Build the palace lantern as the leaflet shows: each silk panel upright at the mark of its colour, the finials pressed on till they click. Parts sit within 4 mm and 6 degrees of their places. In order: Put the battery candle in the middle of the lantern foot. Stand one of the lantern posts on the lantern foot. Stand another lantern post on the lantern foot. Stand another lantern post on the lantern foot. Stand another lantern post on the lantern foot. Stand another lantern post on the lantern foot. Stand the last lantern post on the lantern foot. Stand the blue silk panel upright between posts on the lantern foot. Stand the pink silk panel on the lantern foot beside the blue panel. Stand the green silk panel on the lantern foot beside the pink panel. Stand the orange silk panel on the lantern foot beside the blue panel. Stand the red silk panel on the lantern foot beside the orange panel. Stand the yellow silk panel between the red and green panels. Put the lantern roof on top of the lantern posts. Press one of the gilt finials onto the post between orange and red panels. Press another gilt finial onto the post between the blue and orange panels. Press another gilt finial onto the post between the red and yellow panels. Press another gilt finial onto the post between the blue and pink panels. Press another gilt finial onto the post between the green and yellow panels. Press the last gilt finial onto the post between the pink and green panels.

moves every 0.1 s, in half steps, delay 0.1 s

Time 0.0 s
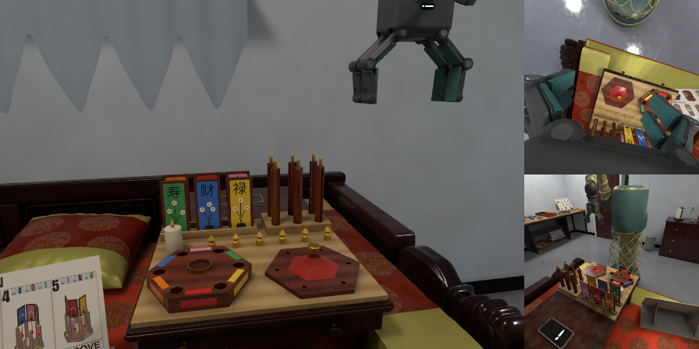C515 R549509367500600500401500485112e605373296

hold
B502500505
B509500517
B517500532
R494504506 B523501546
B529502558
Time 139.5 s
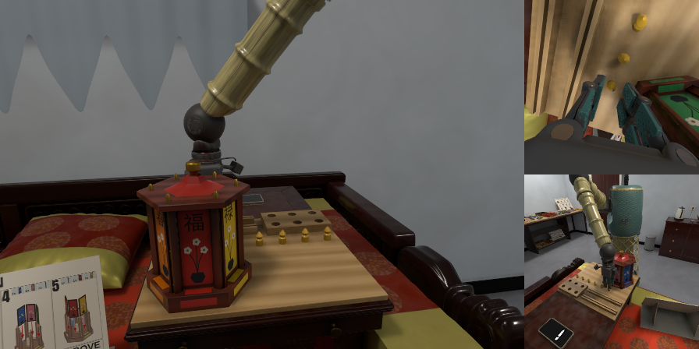C515 R468579424500600500526500403032e546436392

hold
R500500498
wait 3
R500520500
R502540502
R502544502
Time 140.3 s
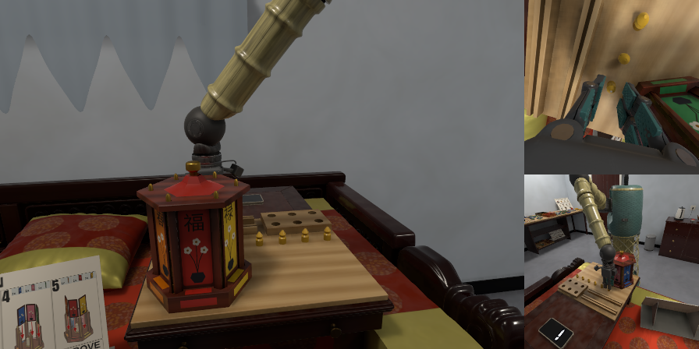C515 R468583424500600500526500403032e545439393

R500536502
R500520498
hold
hold
R500500500500500500476
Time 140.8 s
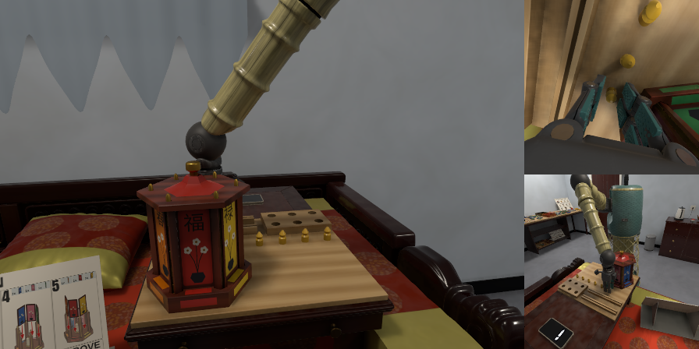C515 R468588424500600500526500403032e543442393

R500500500
hold
hold
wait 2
R500476500
R500450500
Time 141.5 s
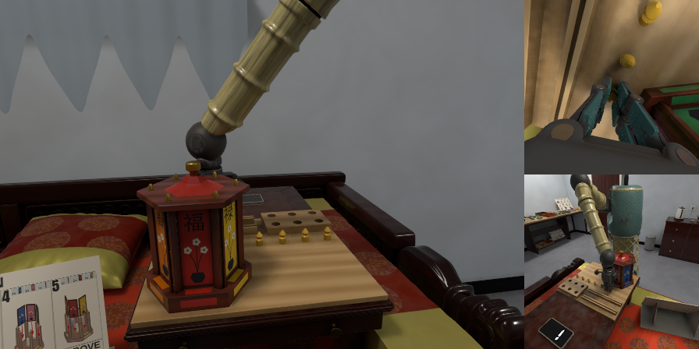C515 R468588424500600500526500403013e544441393

R500424500
R500410498e532446489
R500400500
R500400500
R500398500
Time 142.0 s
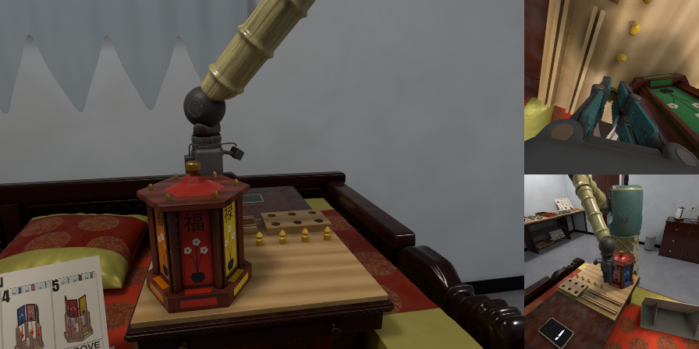C515 R468565425500600501526501403013e551425389

R500398498
R494400492
R487406480e521454475
R473422459
R460446439
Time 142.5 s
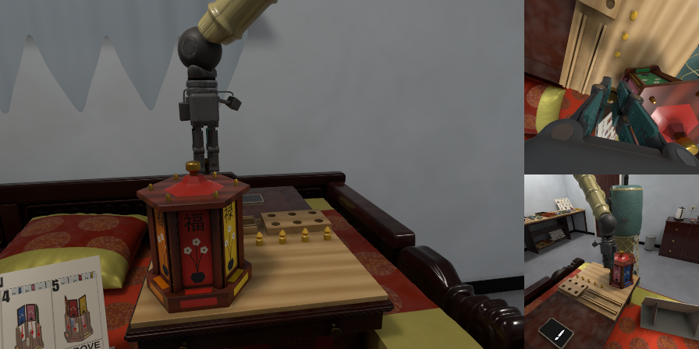C515 R467538421500600501526501403013e557411382

R446470422
R444492414
R451502413
R459506411e463486469
R475506405e473482467
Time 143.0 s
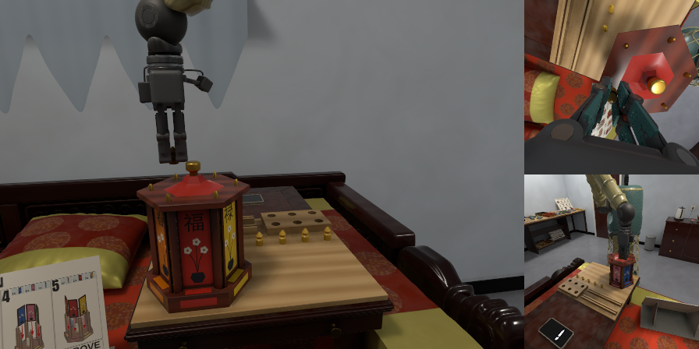C515 R454533399500600501525500403013e546405371

R491504406e481474463
R521504413e501464464
R544502425e519462471
R546502447
R533502469
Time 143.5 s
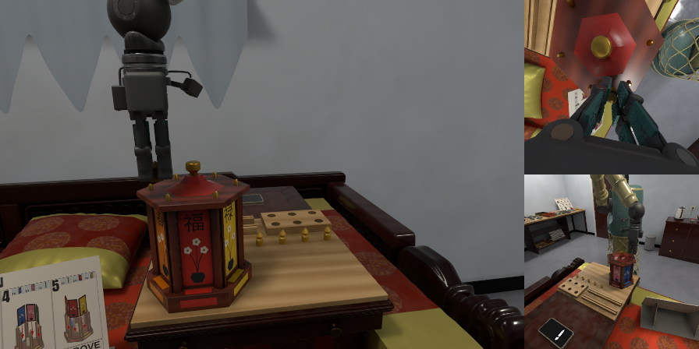C515 R458534376500600501525501403013e547396361

R516502484
hold
hold
hold
hold
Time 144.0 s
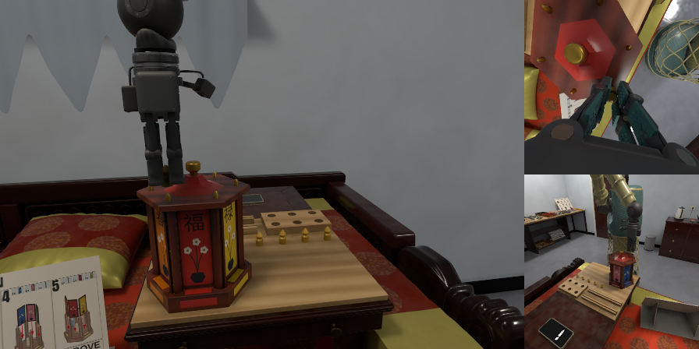C515 R461535373500600500525500403013e548395361

hold
hold
R500514500
R500528500
R500530500
R500524500
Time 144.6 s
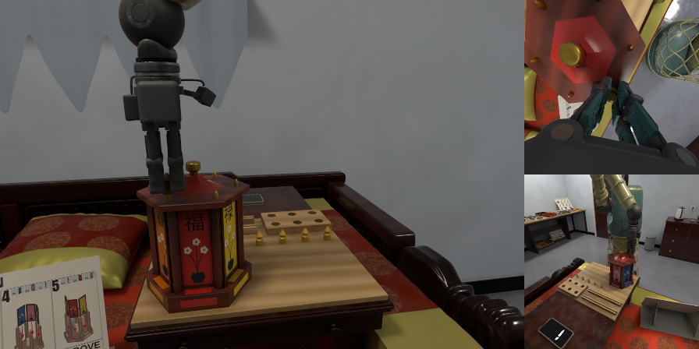C515 R461539373500600500525500403013e545397362

R500522500
R500520500
R500518500
R500516500
R500506500
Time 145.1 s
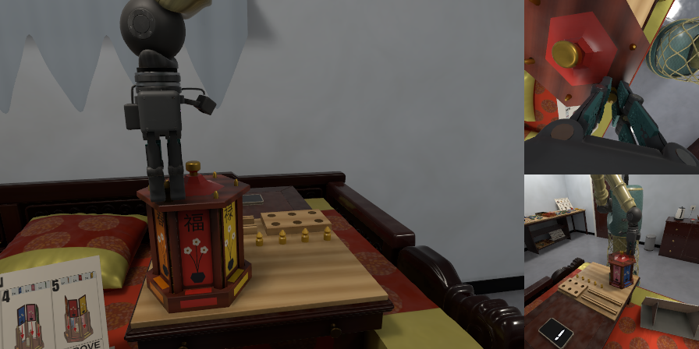C515 R461541373500600500525500403013e544398362

R502494500
R502492500
hold
R500496498
hold
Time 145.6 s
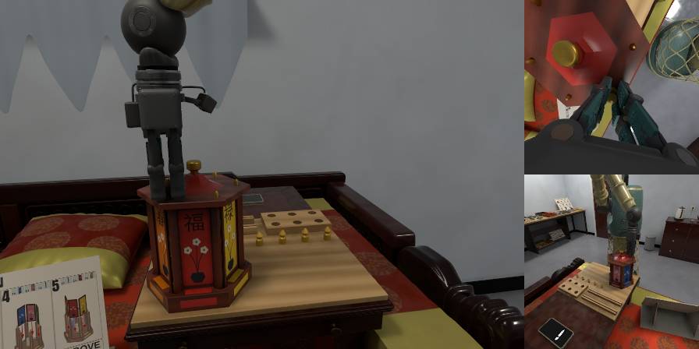C515 R461540373500600500525500403013e545397362

hold
hold
hold
R500502500
R500506500500502500519
R500506498
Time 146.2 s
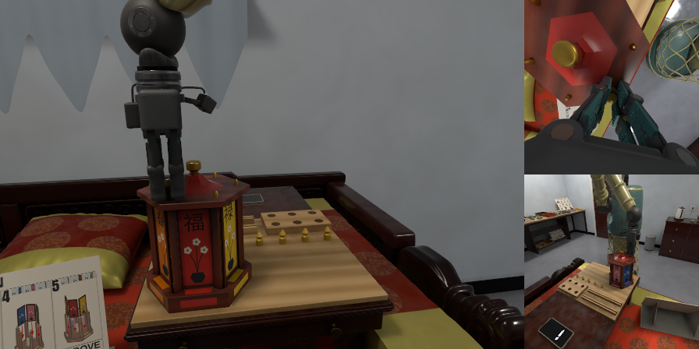C515 R461541373500600500525500403017e544397362

hold
R500500500
hold
hold
hold
R500476500
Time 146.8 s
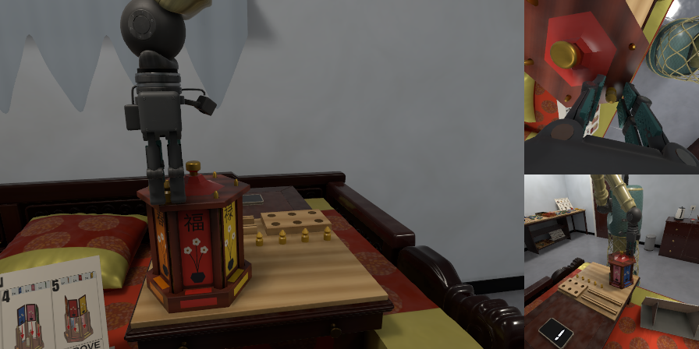C515 R461541373500600500525500403032e544398362

R502450502
R508428514
R515422534e558478508
R526446563
R537480587
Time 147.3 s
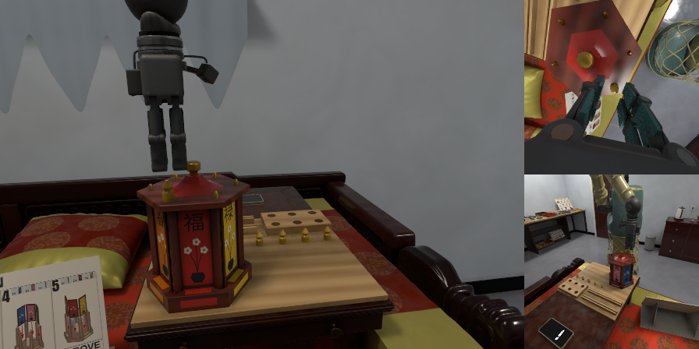C515 R463525378499600501525501403032e556392363

R541502599
R539510597
R541512595
R541514595e535532543
R539518595e531534543
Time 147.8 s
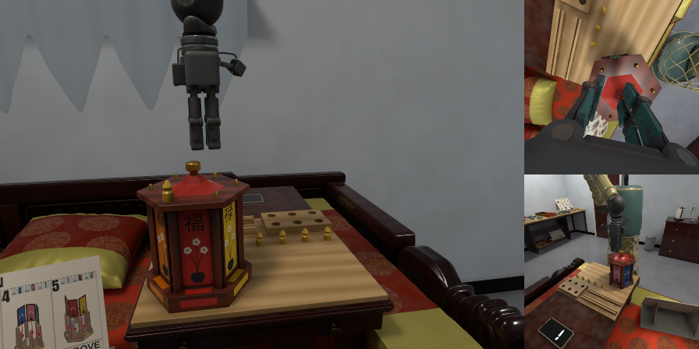C515 R474526405500600500525500403032e567400375

R539528591e523538541
R530552573e509542538
R522578553e491550538
R511594530e479550533
R504602512e467552529
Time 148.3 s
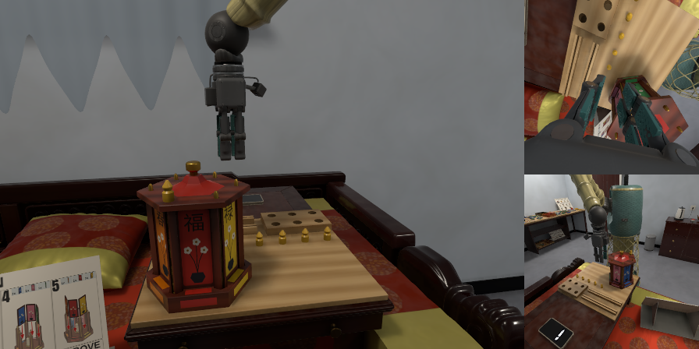C515 R482540426500600499525500403032e569413387

R500606502e461552525
R498604498502500500500e461554523
R498604496e461556521
R498596498e463554519
R498576498e470542513
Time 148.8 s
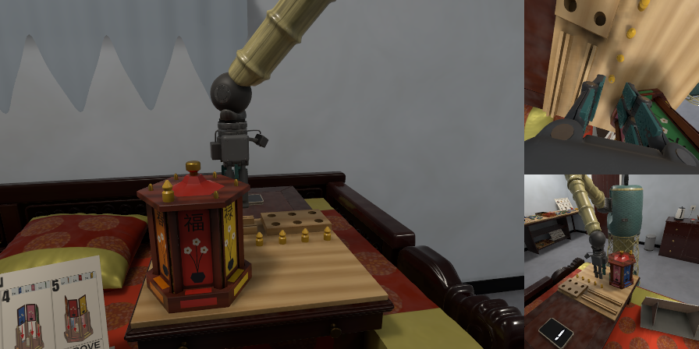C515 R482569427500600500525500403032e558428393

R498548496e482526507
R500522496e492514504
hold
R500500500
hold
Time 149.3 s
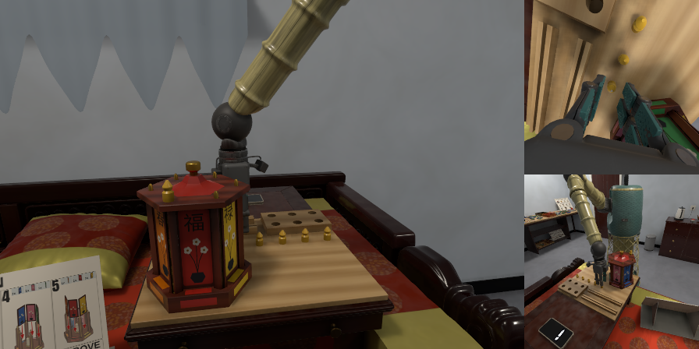C515 R482579427500600500525500403032e556432394

hold
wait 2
R500520498
R500540498
R500546498
R498536500
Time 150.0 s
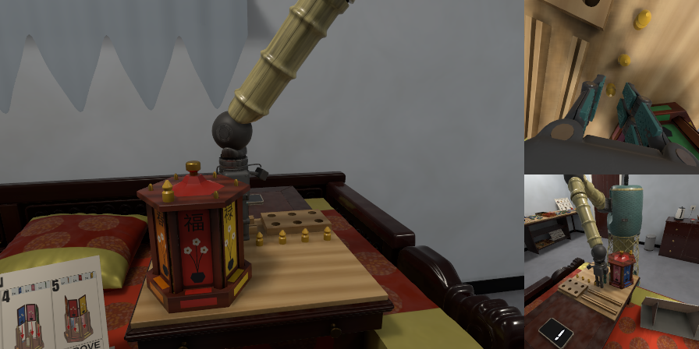C515 R482585427500600500525500403032e553436395

R500520500
hold
hold
R500498498500500500476
hold
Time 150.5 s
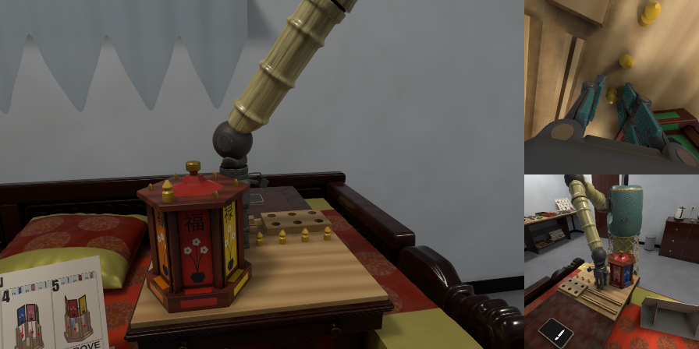C515 R482588427500600500525500403029e552438396

hold
hold
hold
hold
R500476500
R500448500
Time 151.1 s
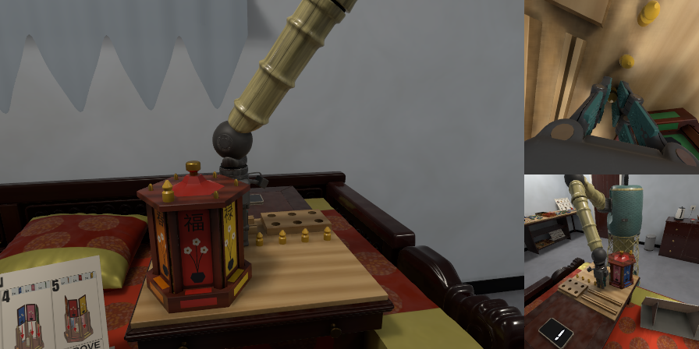C515 R482588426500600500525500403013e553437395

R500420500
R500404500e536444485
R500396500e541442483
R500396500e537444479
R498394500e537446477
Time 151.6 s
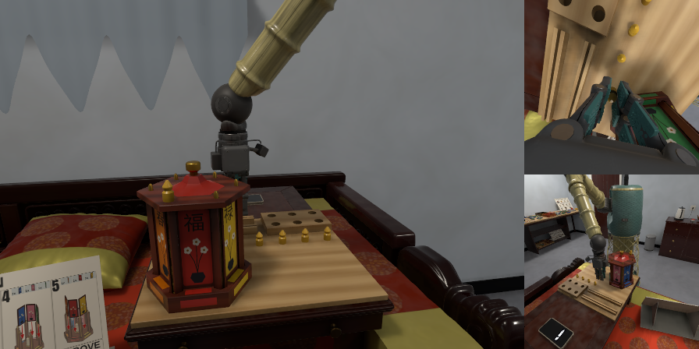C515 R482563427500600501525501403013e562421390

R498394498e535448475
R490398492e525450473
R474406483e511458472
R449428473
R427456458
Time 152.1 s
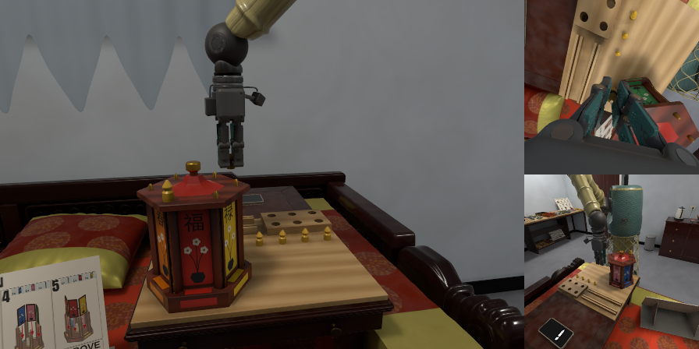C515 R479536424500600501525501403013e567409383

R416484444
R416500436
R428506424
R440506416e451492471
R451506411e459490471
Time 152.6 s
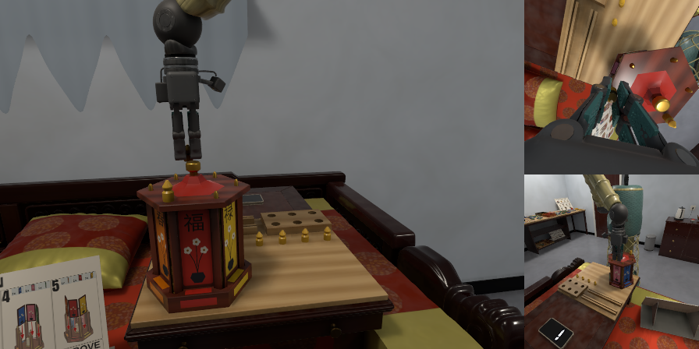C515 R458533406501600500525500403013e550406374

R461506413
R470504431
R481500455
R493500480
hold
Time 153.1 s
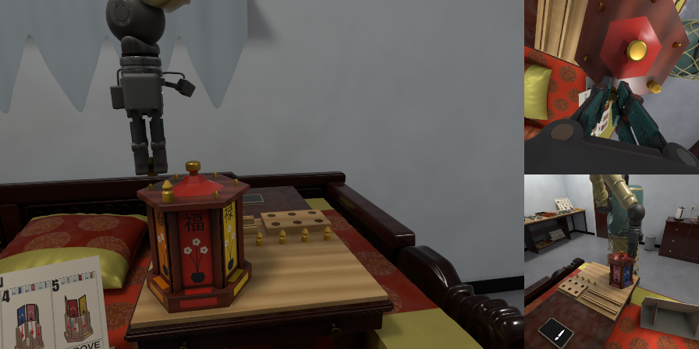C515 R450534388500600501525501403013e542404367

hold
hold
hold
hold
hold
R498514498
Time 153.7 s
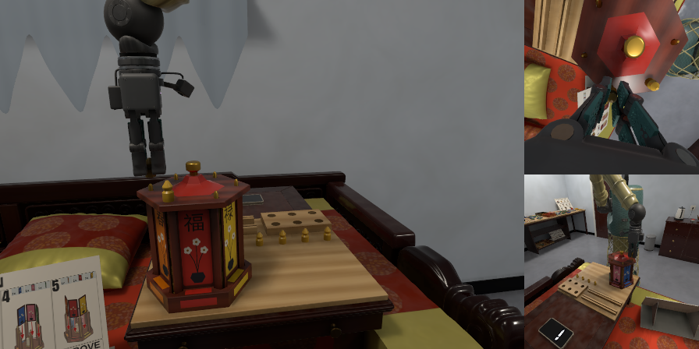C515 R450534388500600500525500403013e543404367

R496526498
R498528500
R500524500
R502522500
R500520500
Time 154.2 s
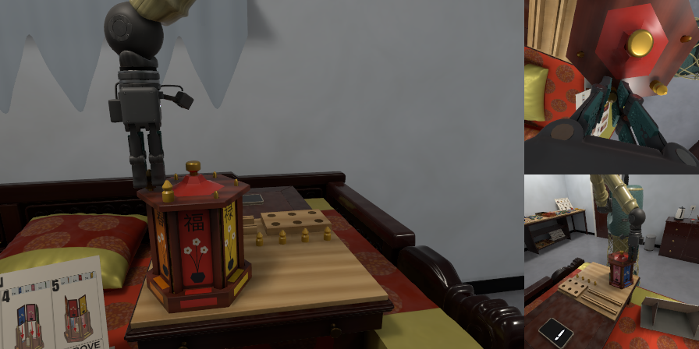C515 R449540388500600500525500403013e540407368

hold
hold
R500504500
R502494500
R500492500
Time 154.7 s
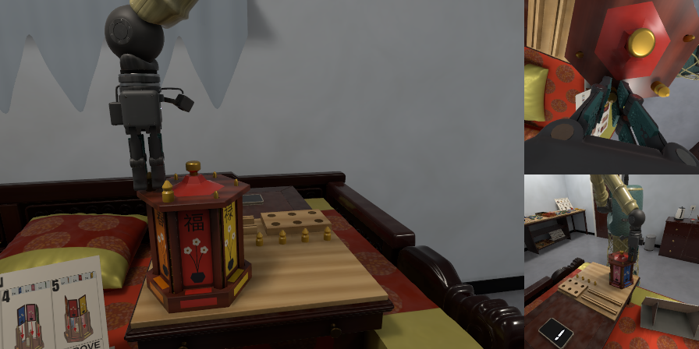C515 R449541388500600500525500403013e540406368

R500492498
hold
hold
hold
hold
hold
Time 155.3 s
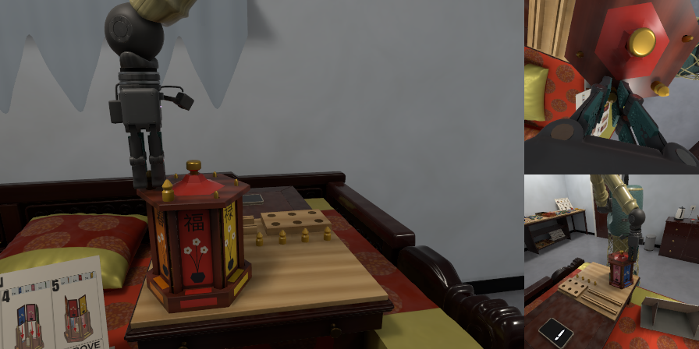C515 R449540388500600500525500403013e540406368

R500502500
R500508500500500500519
hold
hold
hold
hold
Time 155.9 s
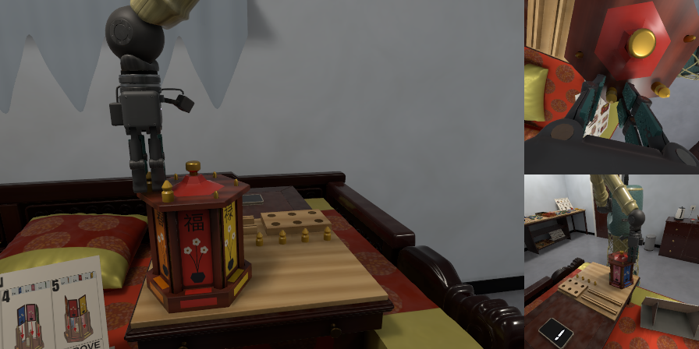C515 R449541388500600500525500403033e539407368

hold
R500476498
R504450500
R516430512e542470497
R531426525e556470504
R553454546e562480514
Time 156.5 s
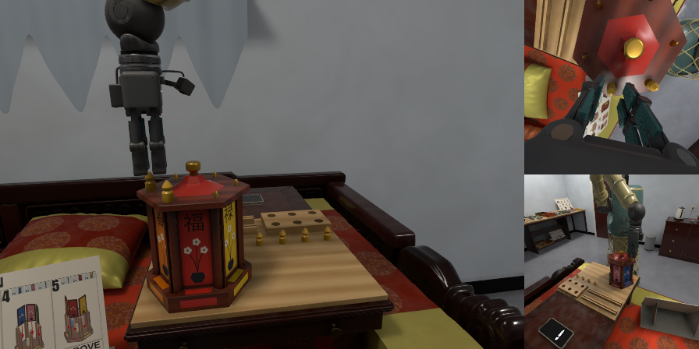C515 R452529390500600501525501403033e548400368

R570488560e563494526
R578510566e561504532
R578518568e559508532
R580520566e557512532
R578520564e557512530
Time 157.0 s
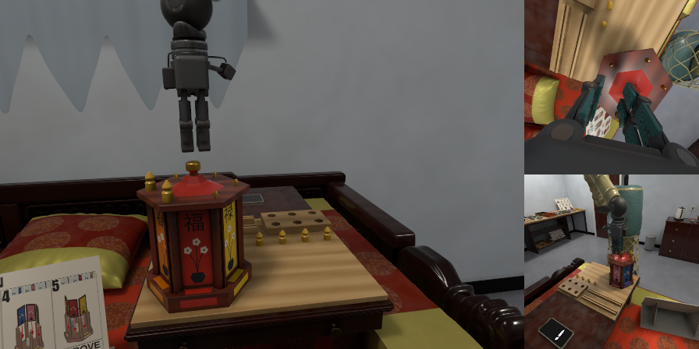C515 R471528407500600500525500403033e565401376

R578522564e555514530
R576526564e551518527
R570542560e541526529
R561560550e527534533
R541580535e505540532
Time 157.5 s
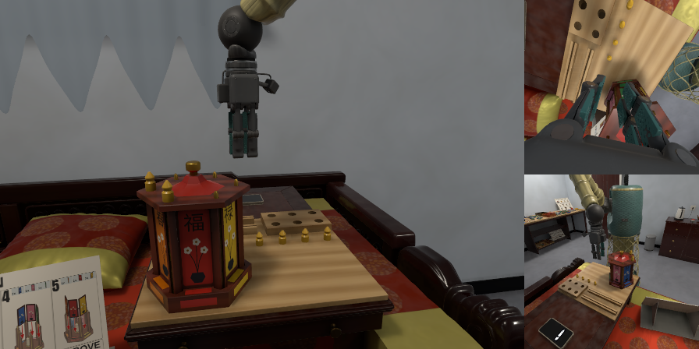C515 R492537424499600500525500403033e578408385

R523594521e483546532
R508600508e469550529
R502602502e461552527
R500600498e459552525
R498594498e461552523
